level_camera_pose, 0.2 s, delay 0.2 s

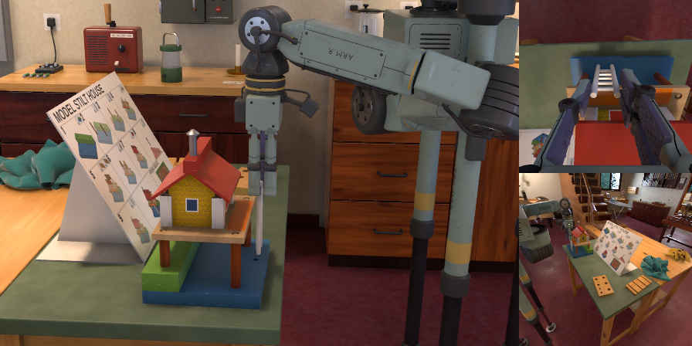R 11 352 1078, 0 100 0, -10 0 -100, 34. Base. Camera 510, 0 30 95, 100 -1 0
R503588520500600500490500400034 B500500500

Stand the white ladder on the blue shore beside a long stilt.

R501589520499600499490499400025
